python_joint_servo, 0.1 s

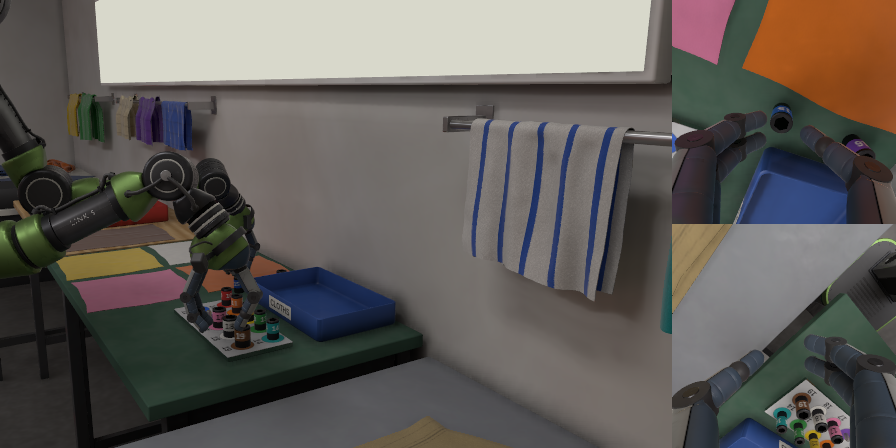R joints 22 -14 129 -12 -77 -164, 388 -372 133, 0 0 -100, -77 64 0, 38, tips 0 -28 145, 12 27 146, -12 27 146. L joints -15 18 81 -22 -65 -144, 630 114 63, 0 0 -100, 96 29 0, 32, tips 0 24 145, 12 -24 146, -12 -24 146. Torso joints 717. Base. Camera 41 -1241 487, 53 82 -21, 84 -54 0
right.servo_j([0.391, -0.243, 2.253, -0.205, -1.338, -2.857])
right.gripper.move(0.038)
right.move_thumb(0.000, -0.028, 0.145)
right.move_index(0.012, 0.027, 0.146)
right.move_middle(-0.012, 0.027, 0.146)
left.servo_j([-0.260, 0.314, 1.406, -0.388, -1.126, -2.522])
left.gripper.move(0.032)
left.move_thumb(0.000, 0.024, 0.145)
left.move_index(0.012, -0.024, 0.146)
left.move_middle(-0.012, -0.024, 0.146)
torso.move(0.717)
base.move(0.000, 0.000, 0.000)

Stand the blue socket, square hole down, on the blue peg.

right.move_index(0.012, 0.028, 0.146)
left.servo_j([-0.259, 0.313, 1.355, -0.399, -1.076, -2.499])
left.gripper.move(0.035)
left.move_thumb(0.000, 0.027, 0.145)
left.move_index(0.012, -0.026, 0.146)
left.move_middle(-0.012, -0.026, 0.146)
